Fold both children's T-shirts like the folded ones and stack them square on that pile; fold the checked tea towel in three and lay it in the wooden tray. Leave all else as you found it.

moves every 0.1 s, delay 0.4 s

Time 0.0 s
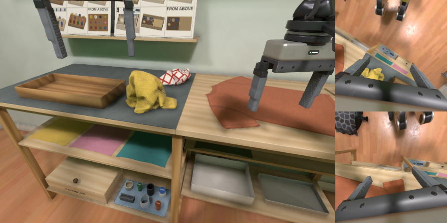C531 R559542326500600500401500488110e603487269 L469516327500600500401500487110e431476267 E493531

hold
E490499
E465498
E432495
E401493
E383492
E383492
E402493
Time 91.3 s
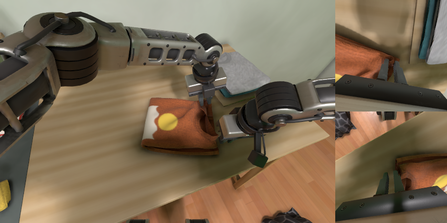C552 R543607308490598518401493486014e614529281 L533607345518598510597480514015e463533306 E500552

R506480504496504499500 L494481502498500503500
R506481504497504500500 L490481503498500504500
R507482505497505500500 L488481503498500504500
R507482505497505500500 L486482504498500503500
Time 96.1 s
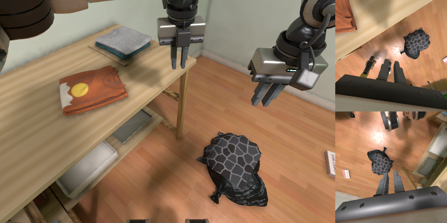C552 R556575316500600500400500509014e615515279 L508575352500600499599500514015e451515306 E500552

L498500500 B509500499
B522500501
B536500500
B548500500
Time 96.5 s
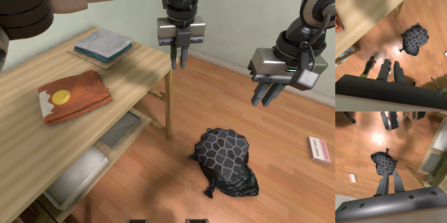C552 R556575316500600500400500509014e616515277 L508575352500600500599500514015e452515307 E500552

B556500500
B560500500
B562500500
B560500500
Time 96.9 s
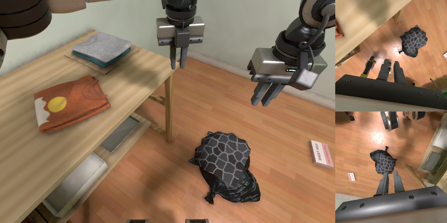C552 R556575316500600500400500509014e616514274 L508575352500600500599500514015e452514305 E500552

B555500500
B547500500
B536500500
B522500500
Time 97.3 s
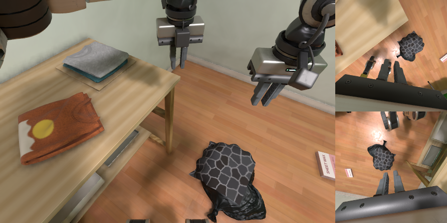C552 R556575316500600500400500509014e616514273 L508575352500600500599500514015e452514304 E500552

B509500501
B503500507
B505500519
R499500501 B511500533
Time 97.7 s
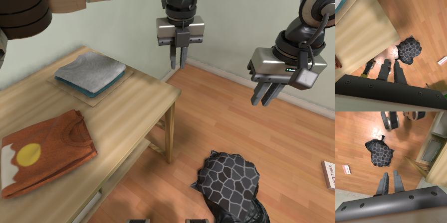C552 R556575316500600500400500509014e616514275 L508575352500600499599500514015e452514305 E500552

B517501545
L498500501 B521501555
R499500500 B523501564
B525502570
